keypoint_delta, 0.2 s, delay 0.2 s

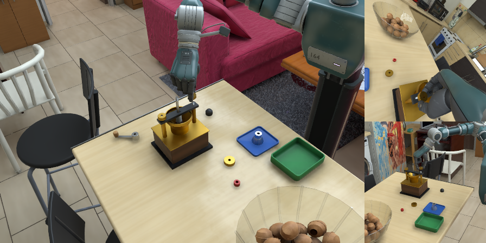R -12 604 784, 0 100 1, -22 1 -98, 9, tips 15 30 124, 16 63 126, 7 45 63, -10 42 56, -22 42 51. Camera 796, -5 67 74, 100 7 0

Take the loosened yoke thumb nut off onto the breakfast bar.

R452519553502501491498501510t502517495i502484495m500500500r500501500l500500500
